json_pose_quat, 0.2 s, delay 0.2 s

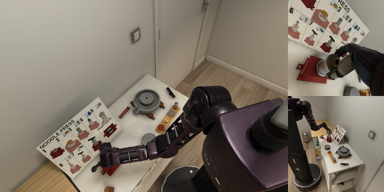R 493 -291 167, 0 0 -100, 26 -97 0, 61, tips 12 2 105, 20 77 106, 4 76 105, -8 33 49, -18 33 45. Base. Camera 315 74 1097, -11 -59 -80, -96 27 -7
{"arm": {"position": [0.493, -0.291, 0.167], "rotation": [0.001, 0.992, 0.130, -0.001], "gripper": 0.061, "thumb": [0.012, 0.002, 0.105], "index": [0.020, 0.077, 0.106], "middle": [0.004, 0.076, 0.105], "ring": [-0.008, 0.033, 0.049], "little": [-0.018, 0.033, 0.045]}, "base": [0.000, 0.000, 0.000]}

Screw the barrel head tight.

{"arm": {"position": [0.493, -0.292, 0.167], "rotation": [-0.002, 0.838, 0.545, 0.000], "gripper": 0.065, "thumb": [0.013, 0.000, 0.104], "index": [0.020, 0.078, 0.106], "middle": [0.005, 0.079, 0.105], "ring": [-0.009, 0.034, 0.055], "little": [-0.018, 0.033, 0.049]}}
